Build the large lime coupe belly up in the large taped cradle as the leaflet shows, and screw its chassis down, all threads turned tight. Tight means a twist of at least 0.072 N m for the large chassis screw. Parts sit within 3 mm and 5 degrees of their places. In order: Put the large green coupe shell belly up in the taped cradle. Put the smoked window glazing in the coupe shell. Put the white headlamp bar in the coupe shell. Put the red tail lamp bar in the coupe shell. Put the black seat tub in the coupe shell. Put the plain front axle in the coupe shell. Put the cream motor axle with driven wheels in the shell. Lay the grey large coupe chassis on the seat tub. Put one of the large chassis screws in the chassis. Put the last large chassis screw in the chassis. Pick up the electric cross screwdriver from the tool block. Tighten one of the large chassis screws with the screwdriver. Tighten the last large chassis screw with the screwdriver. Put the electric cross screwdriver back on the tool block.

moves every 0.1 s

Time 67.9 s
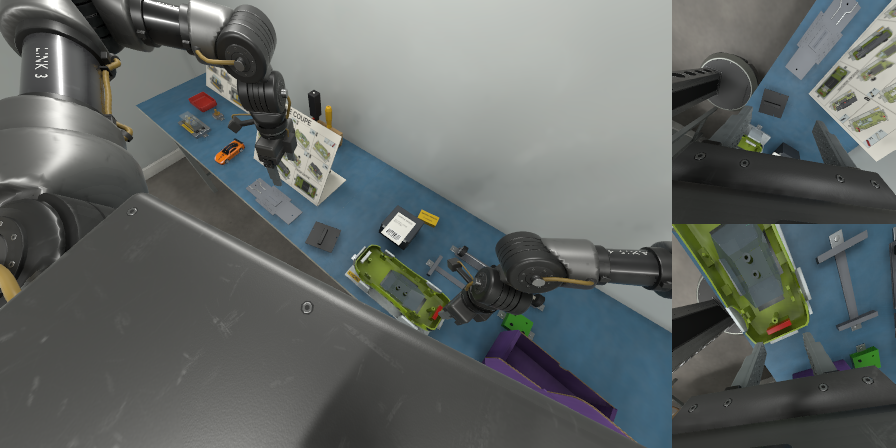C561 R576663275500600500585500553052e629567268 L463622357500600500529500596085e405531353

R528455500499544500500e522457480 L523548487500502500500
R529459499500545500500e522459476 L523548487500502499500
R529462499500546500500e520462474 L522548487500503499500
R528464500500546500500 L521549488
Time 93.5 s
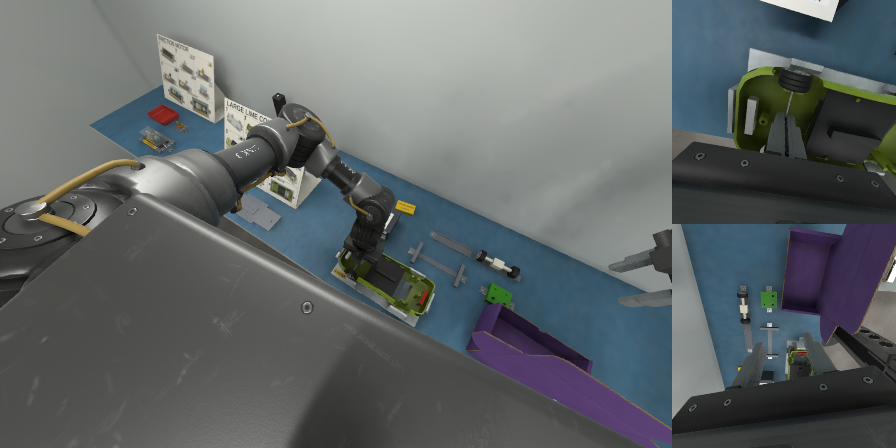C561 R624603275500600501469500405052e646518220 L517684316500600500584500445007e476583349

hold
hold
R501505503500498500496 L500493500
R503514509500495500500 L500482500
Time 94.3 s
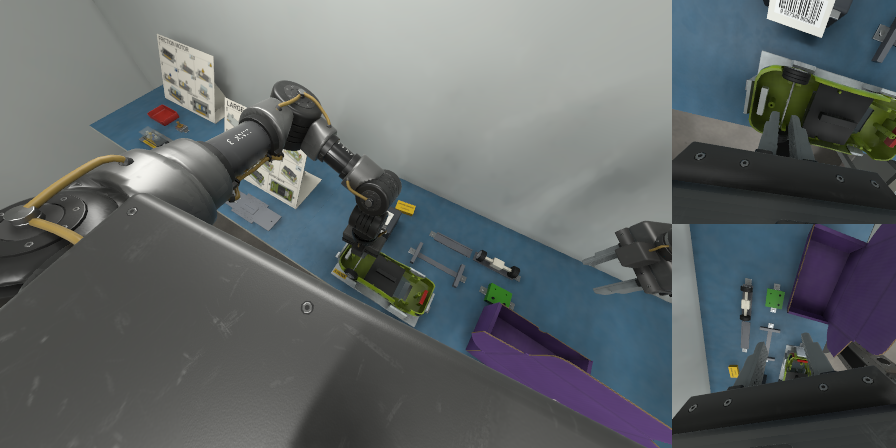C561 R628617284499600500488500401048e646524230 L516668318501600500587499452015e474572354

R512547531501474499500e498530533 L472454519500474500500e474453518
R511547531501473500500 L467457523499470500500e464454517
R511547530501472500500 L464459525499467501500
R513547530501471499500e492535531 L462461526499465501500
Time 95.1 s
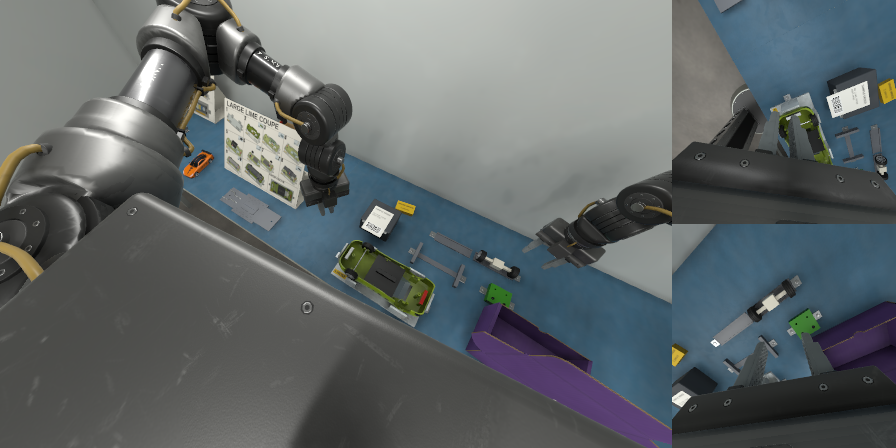C561 R638655308499600499561500420048e638550258 L489635337500600500592499540015e440539362

R510548526501476499500e477542530 L461465527500462500500
R509546524501479499500e474543528 L461464528500463500500
R507542517501484499500e477541520 L461465527499464501500e450471484
R504534510501489499500e481534513 L461465527499466501500e453472480
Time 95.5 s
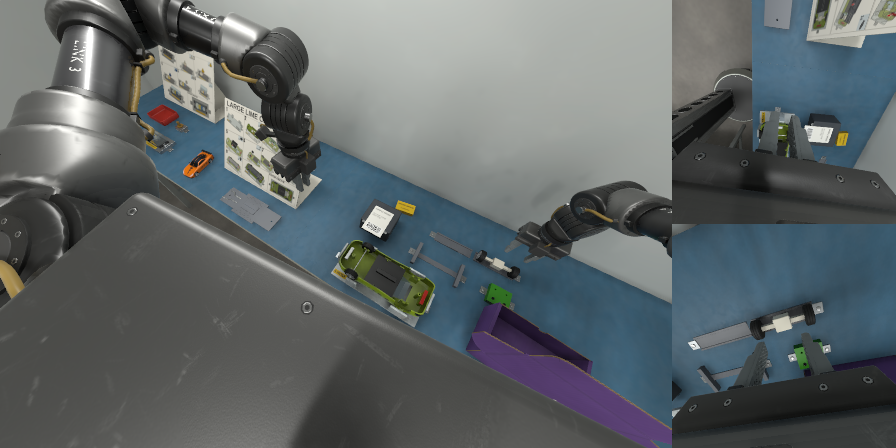C561 R642674317500600499581500441048e628567269 L473621348501600500559500581015e417529357

R502521505501494499500e488522506 L464465526500470501500e457478480
R501510501 L465466525500473501500e462482480
R501502500 L468471522500478501500e471481481
L474477518500484500500e479486484
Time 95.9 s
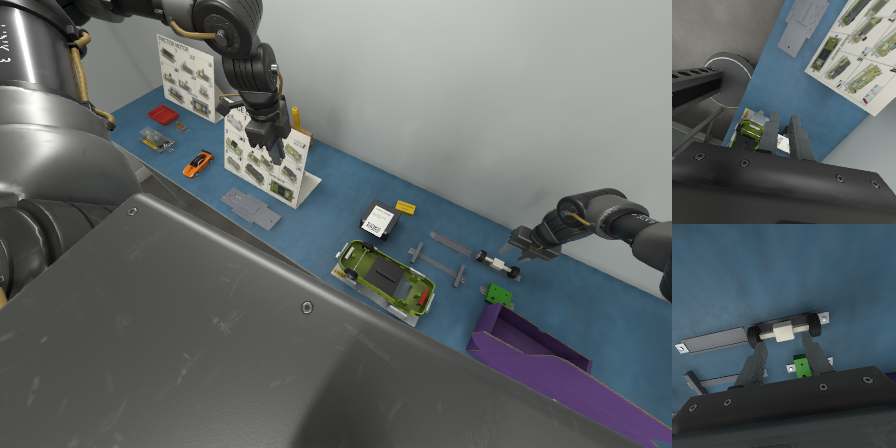C561 R642679318501600500584499446048e625573271 L459608359500600500525500597015e402520349

L483485512500490500500
L493493506
hold
hold
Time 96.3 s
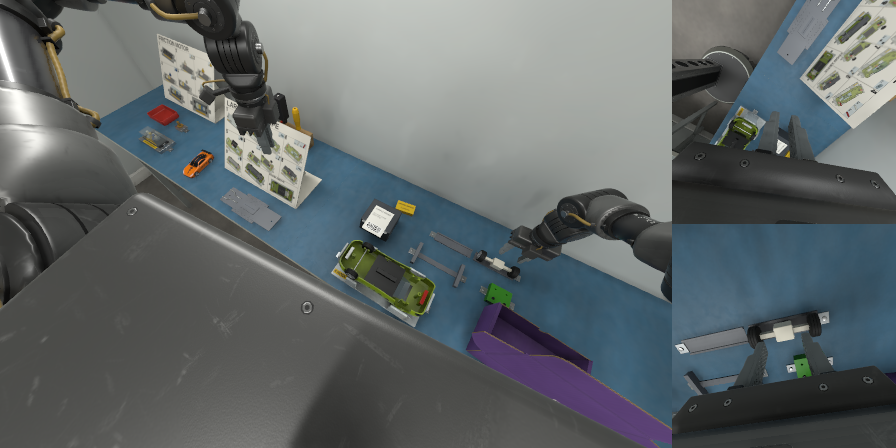C561 R642679318501600500584499445048e626573270 L455603362501600500516500599015e398519346

hold
hold
hold
R497509497500500501500
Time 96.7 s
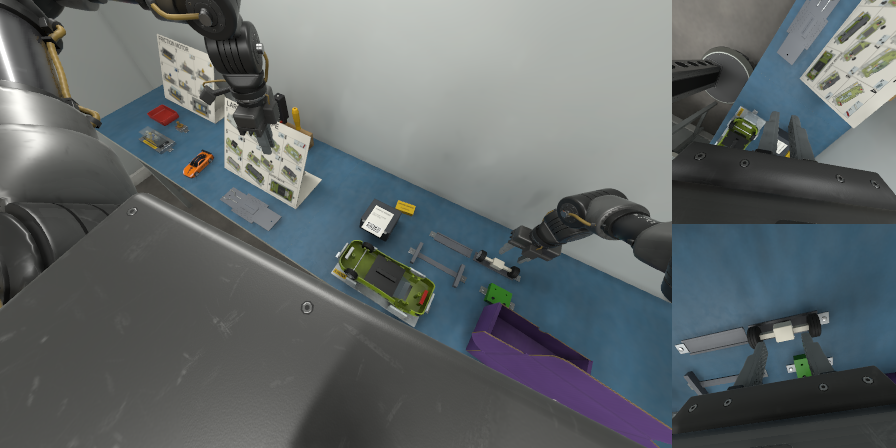C561 R642679318501600500584499445048e625573270 L455604362500600500516500599015e398519346

R495519495
R495524496
R499522499
R500519500500500500500
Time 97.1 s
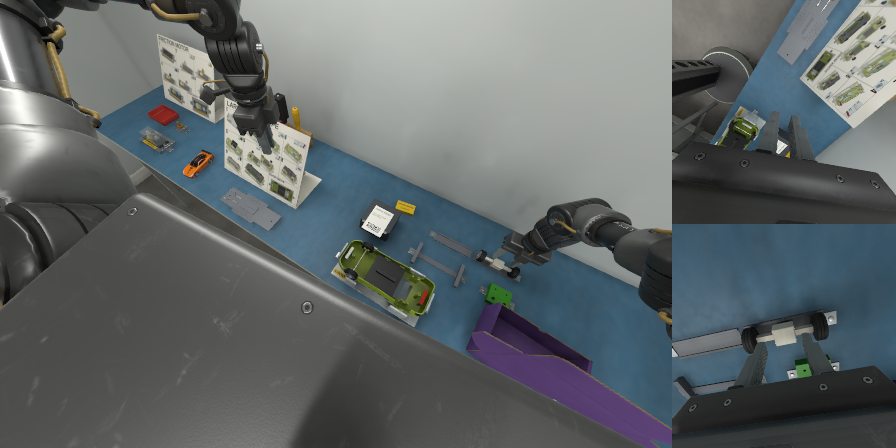C561 R641687317500600500584500445048e622579271 L455604362500600500516500599015e398519346

R500516499
R499512500
R500509500
hold
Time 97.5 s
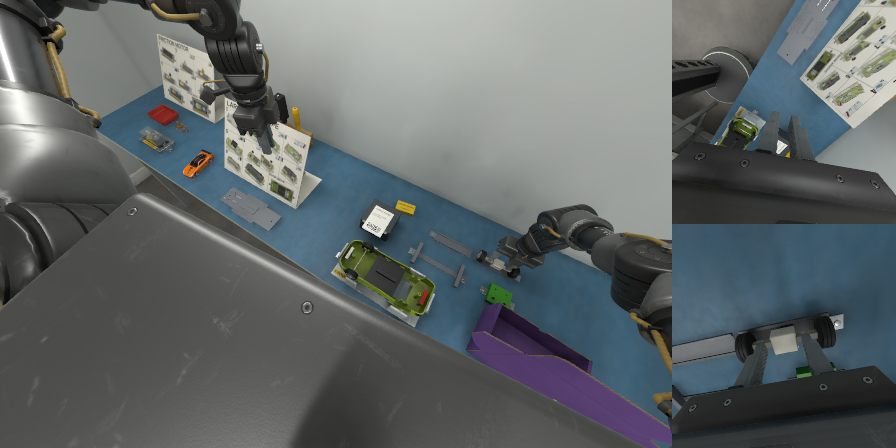C561 R641693317500600500584500445048e618585272 L455604362500600500516500599015e398518346

hold
hold
R500500500500500500460
R499500500500500500460
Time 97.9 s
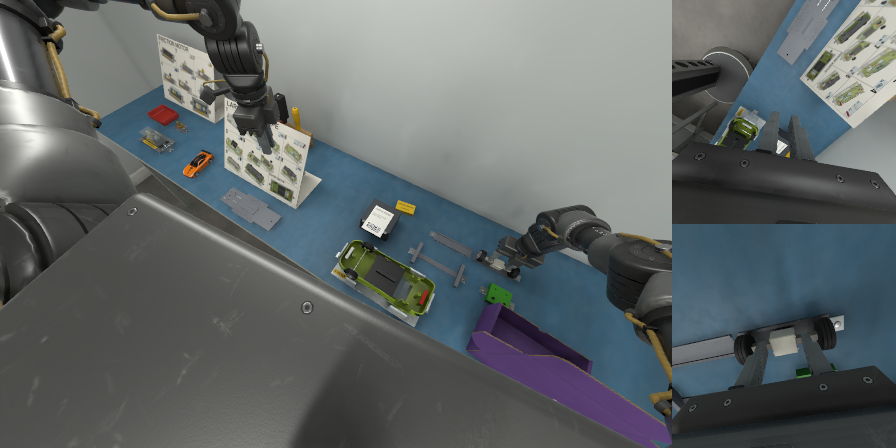C561 R641693317500600500584500445040e618585273 L455604362500600500516500599015e398519346

R499500500500500500460
R500500500500500500466
hold
hold
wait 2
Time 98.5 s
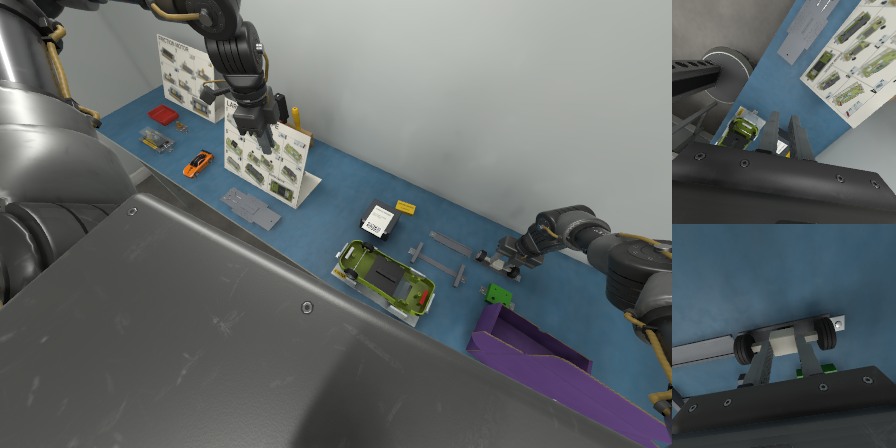C561 R641693317500600500584500445033e617585273 L455604362500600500516500599015e398519346

R500489499
R499477499500499500500
R494464498500494500500
R486459495500488500500 L500499499
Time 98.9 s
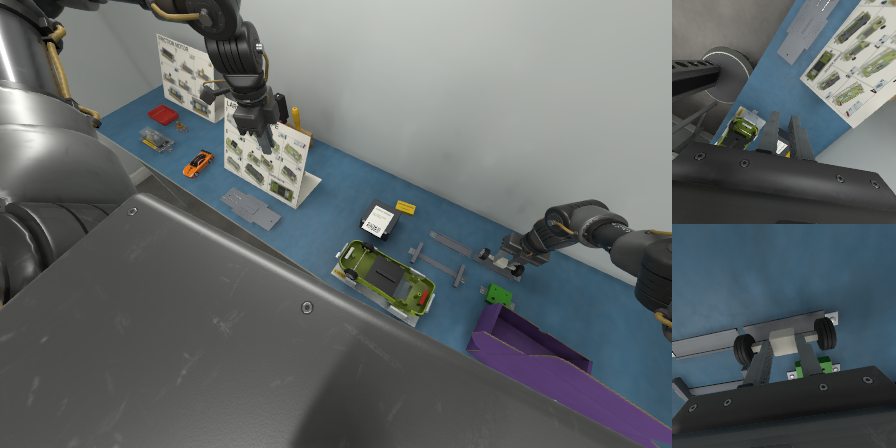C561 R640685316500600500585500448033e624577270 L455604362500600500516500599015e398519346

R474458492500483500500
R462462489500479501500
R454469487499476501500
R450475486499474500500e505473499
